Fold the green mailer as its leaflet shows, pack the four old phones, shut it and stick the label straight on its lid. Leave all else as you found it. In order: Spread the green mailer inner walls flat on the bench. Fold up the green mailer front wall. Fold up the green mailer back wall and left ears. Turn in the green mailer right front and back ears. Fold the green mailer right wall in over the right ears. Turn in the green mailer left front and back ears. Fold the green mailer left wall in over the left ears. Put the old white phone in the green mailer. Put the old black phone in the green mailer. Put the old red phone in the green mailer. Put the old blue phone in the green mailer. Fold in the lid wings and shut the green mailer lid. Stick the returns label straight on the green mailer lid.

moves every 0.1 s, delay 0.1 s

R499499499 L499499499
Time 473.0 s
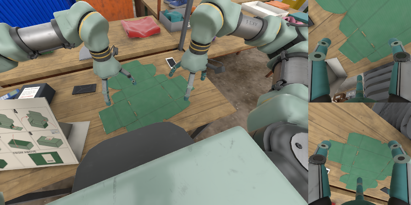C557 R535588334500600500406500466142t500418647i571541647m429541647e603545328 L459591331500600500594500534142t500582647i571459647m429459647e399536294 E480556

E509498
E531493
R500498498 L500499498 E563486
E596479
E625473
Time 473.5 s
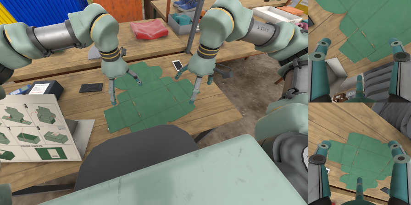C555 R545588330500600500403500476142t500418647i571541647m429541647e612545316 L469592334500600500597500524142t500582647i571459647m429459647e405536303 E486555

E643469
E650468
E643469
E623473
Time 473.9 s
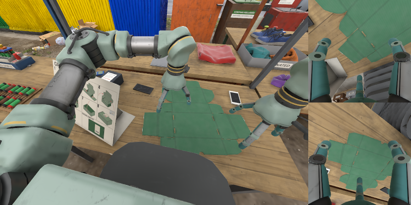C548 R589590289500600500405500530142t500418647i571541647m429541647e639548243 L527594333500600500595500470142t500582647i571459647m429459647e457538340 E517548

E593480
E557488
hold
hold
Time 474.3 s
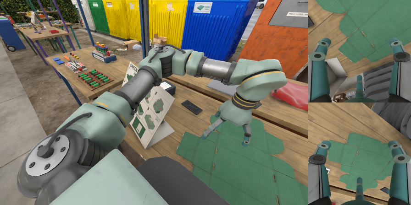C543 R606592243500600500427500569142t500418647i571541647m429541647e631550180 L569596310500600500573500432142t500582647i571459647m429459647e509540346 E543542

hold
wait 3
L498498500
R499494500e500495502 L498493500e500495500
R499485500e500487502 L498485500e501487500
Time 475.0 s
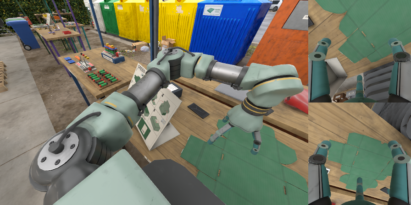C542 R607592239500600500430500571142t500418647i571541647m429541647e629550175 L572596307500600500570500429142t500582647i571459647m429459647e513541346 E545542

R498476500e500478502 L499476500e501479500
R498473500e500474502 L499473500e501475500
R498476500e500477502 L498476500e501478500
R498483500e500484501 L498484500e502485499
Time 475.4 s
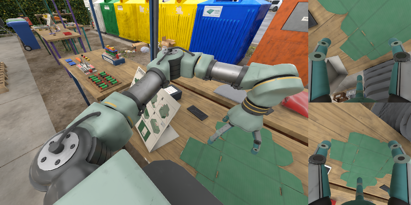C542 R607592239500600500430500571142t500418647i571541647m429541647e629550175 L572596307500600500570500429142t500582647i571459647m429459647e513541346 E545542

R499492500
L499498500
hold
hold
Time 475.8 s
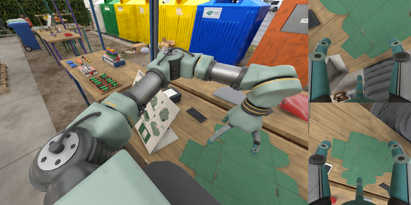C542 R607593239500600500430500571142t500418647i571541647m429541647e629550175 L572596307500600500570500429142t500582647i571459647m429459647e513541346 E545542

hold
B499499500
R498498500 B495492501
B487480502
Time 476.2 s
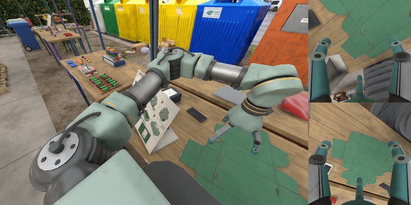C542 R607592239500600500430500571142t500418647i571541647m429541647e629550173 L572596307500600500570500429142t500582647i571459647m429459647e514541345 E545542

B478467503
B473459503
B473459502
B479467502
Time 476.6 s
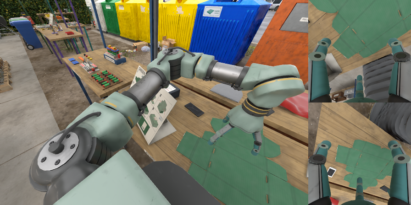C542 R607592238500600500430500571142t500418647i571541647m429541647e629550176 L572596306500600500570500429142t500582647i571459647m429459647e513541348 E545542

B488481501
B494491501
B491488501
B483475503
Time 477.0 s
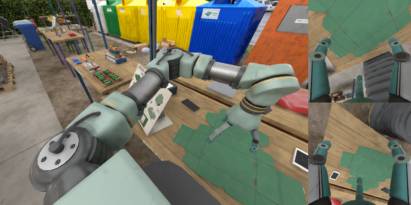C542 R606593241500600500430500571142t500418647i571541647m429541647e629550178 L571596309500600500570500429142t500582647i571459647m429459647e512541348 E545542

B475463503
B472459502
B474462502
B481472502
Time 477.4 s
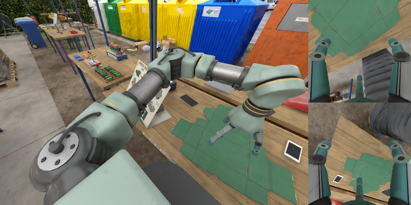C542 R607592238500600501430499571142t500418647i571541647m429541647e628550177 L572596306500600501570501429142t500582647i571459647m429459647e513541349 E545542

B491487502
B494491501
B488483501
B478469502
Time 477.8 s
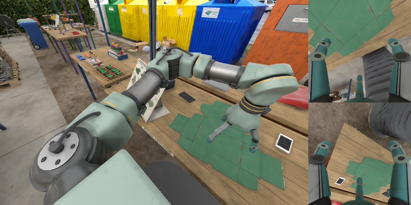C543 R606592240500600499430500571142t500418647i571541647m429541647e630550176 L572597308500600499570499429142t500582647i571459647m429459647e512541346 E545542

B472461503
B472459502
B477466502
B486480501
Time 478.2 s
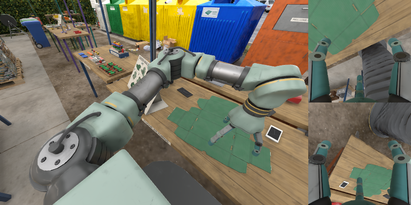C542 R607592239500600501430499571142t500418647i571541647m429541647e628550178 L572595307500600501570501429142t500582647i571459647m429459647e513541350 E545542

hold
hold
hold
hold
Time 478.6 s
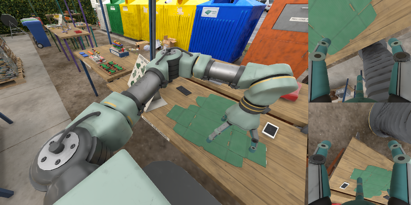C542 R606592240500600499430500571142t500418647i571541647m429541647e630550176 L571597309500600499570500429142t500582647i571459647m429459647e512541346 E545542

hold
hold
hold
hold
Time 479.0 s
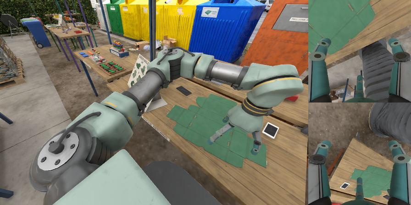C542 R607593239500600500430499571142t500418647i571541647m429541647e629550176 L572596307500600500570500429142t500582647i571459647m429459647e513541347 E545542

hold
hold
hold
hold
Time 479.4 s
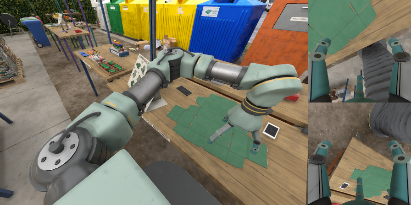C542 R607592239500600500430500571142t500418647i571541647m429541647e629550174 L572596307500600500570500429142t500582647i571459647m429459647e513541345 E545542

E492501
E468505
E435512
E401518
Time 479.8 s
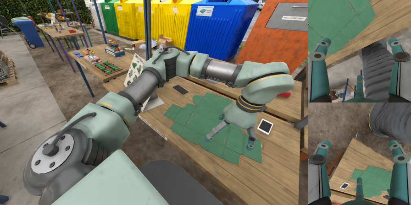C543 R606592246500600500426500567142t500418647i571541647m429541647e632550183 L567596312500600500574500433142t500582647i571459647m429459647e506541347 E541543

L498499501 E378522
E372523
E384520
E413515
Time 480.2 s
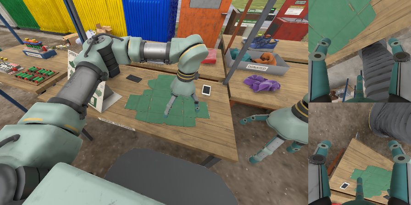C548 R586590295500600500403500524142t500418647i571541647m429541647e638548251 L520594335500600500597500476142t500582647i571459647m429459647e450539337 E514548

L499499499
hold
hold
hold
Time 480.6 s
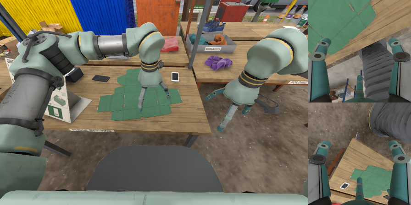C550 R568590313500600500400500501142t500418647i571541647m429541647e630547283 L496593337500600500600500499142t500582647i571459647m429459647e427538324 E500550

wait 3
Lt500497502i498501501m502501501
Lt500473509i489505505m510506505
Lt500440509i470515510m529517510
Lt500416496i451524508m547528508
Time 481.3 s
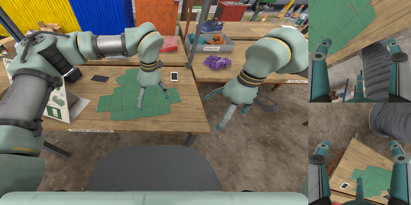C550 R568590314500600500400500501142t500418647i571541647m429541647e629547284 L495593337500600500600500499138t500574650i568460648m432461648e426538323 E500550

Lt500414475i454523504m545526504
Li470515500m529517500
Lt500474483
Lt500494495i494503499m505503499
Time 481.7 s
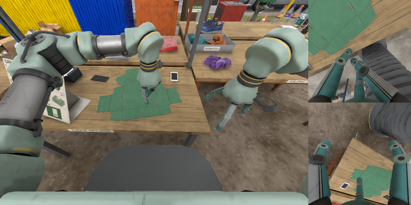C550 R568590314500600500400500501142t500418647i571541647m429541647e629547284 L495593337500600500600500499035t500474637i520484657m478488657e426538323 E500550

Lt500505504i490507492m510506493
Lt500519512i496506479m506503479
Lt500523512i501503463m501500463
Lt500522509i509498461m492495462
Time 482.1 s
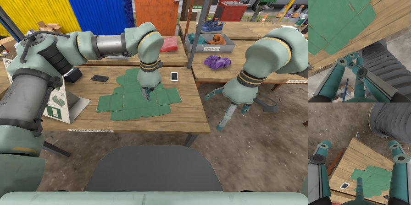C550 R568590314500600500400500501142t500418647i571541647m429541647e629547284 L495593337500600500600500499013t500475637i506493647m492496648e426538323 E500550

Lt500519509i507495473m492494473
Lt500514507i500497487m499496487
Lt500507502i503498497m498498497
Li502499498m499499498
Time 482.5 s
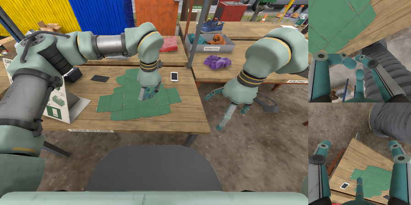C550 R568590314500600500400500501142t500418647i571541647m429541647e629547284 L495593337500600500600500499010t500496646i515491610m485491610e426538323 E500550

Rt500503501i499499501m501499501
Rt500527509i493497504m506496504
Rt500560509i473487509m526485509
Rt500585496i453477509m545474509
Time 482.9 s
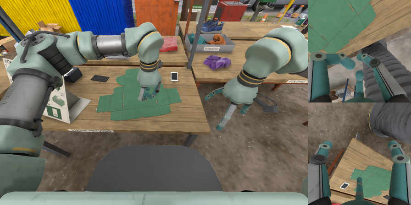C550 R568590314500600500400500501140t500426650i569540648m430540648e629547284 L495593337500600500600500499010t500500646i517491609m484491609e426538323 E500550

Rt500586474i453477505m545474505
Rt500555475i470485501m529483501
hold
Rt500506495i494497499m506496499
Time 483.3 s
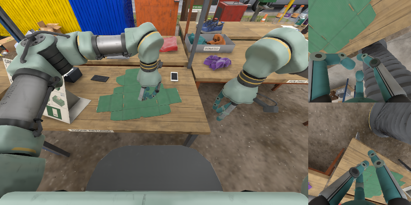C550 R568590314500600500400500501038t500526636i522517657m476514657e629547284 L495593337500600500600500499010t500500647i517490608m484491608e426538323 E500550

Rt500494504i489493493m506496494
Rt500483511i490492479m507496479
Rt500474514i500496462m504498462
Rt500480509i509502461m497503460
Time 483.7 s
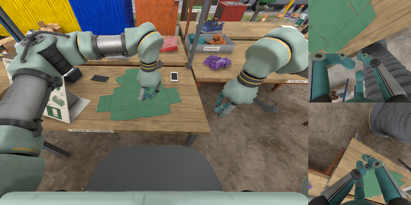C550 R568590314500600500400500501016t500524637i507508648m488506649e629547284 L495593337500600500600500499010t500500647i517490608m484491608e426538323 E500550

Rt500480509i508505472m495504476
Rt500485506i501503488m499504488
Rt500493502i502502495m497502495
hold
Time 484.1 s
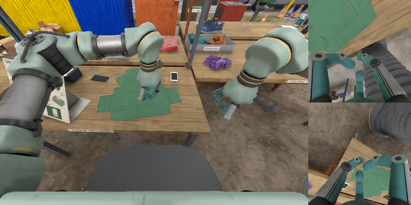C550 R568590314500600500400500501009t500503646i515509611m486508612e629547284 L495593337500600500600500499010t500500647i517490608m484491608e426538323 E500550

R503503489497499506500 L500495490493499498500
R515514466488497523500 L502485468476496492500
R525519446483494540500 L503473449458493486500
R529505445489493552500 L503460443447492482500
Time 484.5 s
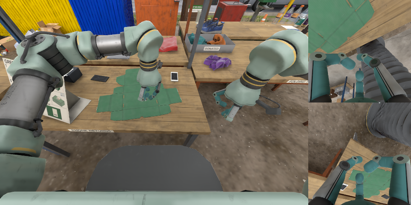C550 R570592310491599495400491499009t500500647i516510608m484509608e634550278 L496592333503599490600497501010t500500647i517490608m484491609e426539323 E500550

R521486468502496555500 L499449450443492479500
R503478514518503551500 L489440466443492476500
R486487555526510544500 L477437485443490475500e479550492
R476509580524516534500 L464439509444486475500
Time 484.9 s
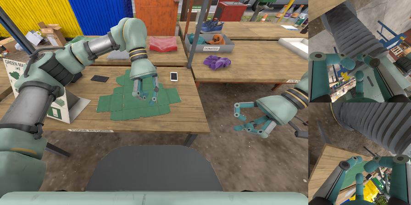C550 R575590298434575490426434494009t500500647i516510608m483509608e644550241 L496575315527570434596480519010t500500647i517490608m484491609e418552323 E500550

R471529585516517525500 L456450528445480481500
R463543578508515517500e488538556 L454471544448473493500
R452547570504511510500e480541567 L459494552453468507500
R440546562501506503500 L473516553460466523500
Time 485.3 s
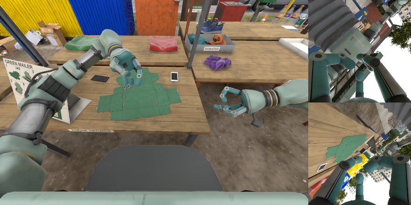C550 R566597327414547519451414487009t500500647i516510608m483509608e643558250 L484555321555508417583483553010t500500647i517490608m484491609e408568317 E500550

R430542558501502496500 L487531551466466534500
R423537556501498489500 L497543548471467542500
R422532557504496482500 L499549546475466545500
R425526562508494472500 L496552546479465547500
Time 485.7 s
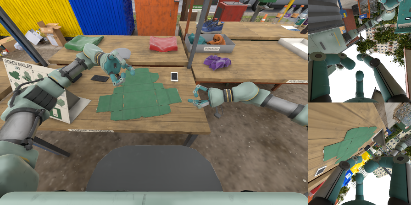C550 R542615352416549523447416488009t500500647i516510608m483509608e627571284 L479567343586507450543544579010t500500647i517490608m484491609e396570309 E500550

R437516569515495462500 L489553545483463546500
R462498579522498454500 L478552546488460545500
R487486584526501453500 L465551545492457544500
R503490582524502461500 L452548544497455541500
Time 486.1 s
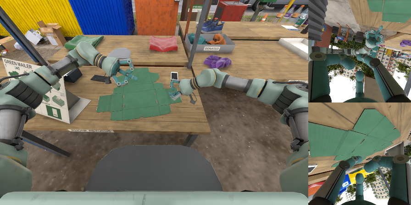C550 R524622373438573527422443474009t500500647i516510608m483509608e608562306 L476585358587545480483565574010t500500647i517490608m484491609e391563307 E500550

R505505572517502473500 L441544541501454538500
R504522560 L429539535506454534500
R501527547504501494500 L420534526509457529500
R500519528 L413531510511461522500
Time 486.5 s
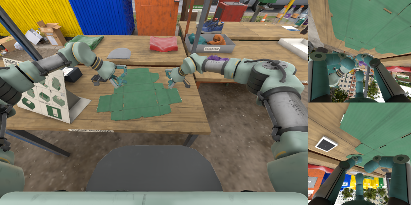C550 R527623401467583545407481467009t500500647i516510608m483509608e587555319 L456603375556580521422542546010t500500647i517490608m484491609e385554303 E500550

R498507511 L416531500511466515500e470504467
L430534504510474509500e481510478
L451538517507482506500e500518499
L475540533
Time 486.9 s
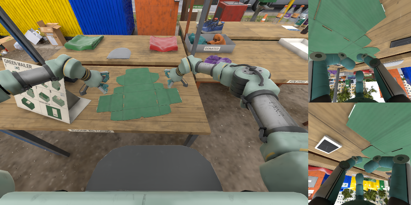C550 R527629408469583547407483467009t500500647i516510608m483509608e579560321 L425615379523584549403520511010t500500647i517490608m484491609e374553291 E500550

L492536537501496502500
L500523527
hold
hold
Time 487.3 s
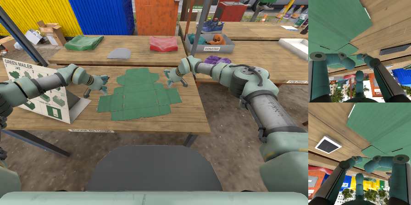C550 R527629408469583547407483468009t500500647i516510608m483509608e579561321 L419629391516583553401517504010t500500647i517490608m484491609e380561297 E500550

hold
hold
hold
hold
